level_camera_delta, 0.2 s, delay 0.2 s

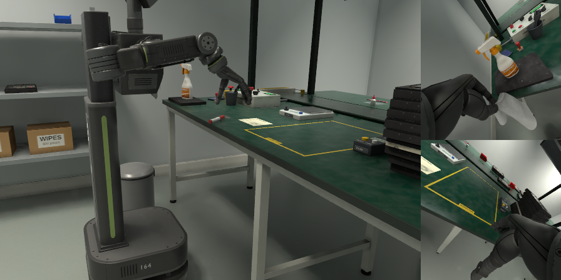R 74 167 1084, 0 100 0, 99 0 16, 81, tips 13 -10 103, 18 89 104, 3 90 105, -11 90 102, -24 88 86. L -340 136 2082, 0 100 -1, -67 -1 -74, 0, tips 12 -33 103, 14 -44 104, 5 -38 53, -9 -36 47, -18 -35 43. Camera 1088, 0 27 96, 100 -1 0

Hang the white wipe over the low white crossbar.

R500546500 L500545499t502488495i502511495m500501501r500500500l500500500
